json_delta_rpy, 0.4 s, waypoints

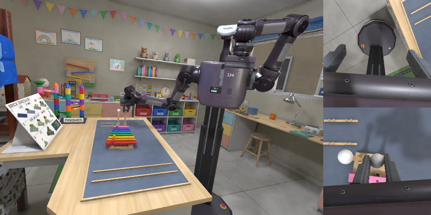R -17 -697 167, -39 -32 -86, -64 77 1, 24. L 374 25 472, 0 0 -100, 0 -100 0, 110. Base. Camera 1135 -108 484, -95 -24 -20, -26 96 10

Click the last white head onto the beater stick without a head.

{"right": {"position": {"x": -0.6, "y": 1.8, "z": -11.9}, "rotation": {"roll": -0.2, "pitch": -0.1, "yaw": 0.0}, "grip": 0.00}, "left": {"position": {"x": 0.2, "y": 1.9, "z": 0.0}, "rotation": {"roll": -0.1, "pitch": 0.0, "yaw": 0.0}}, "base": {"forward": 0.1, "left": 0.0, "turn_left": 0.0}}
